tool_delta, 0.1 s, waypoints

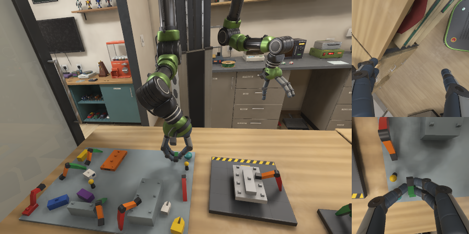R -30 403 457, -10 99 1, -99 -10 8, 7, tips 0 -12 145, 12 13 147, -12 12 146. L 473 364 803, 19 91 -38, -40 42 81, 126, tips 0 75 145, 12 -74 147, -12 -74 147. Base. Camera 1312, -4 48 87, 100 8 0

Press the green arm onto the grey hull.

R500500500500500500493t500532479i500473485m500474485 L500500500 B500501500
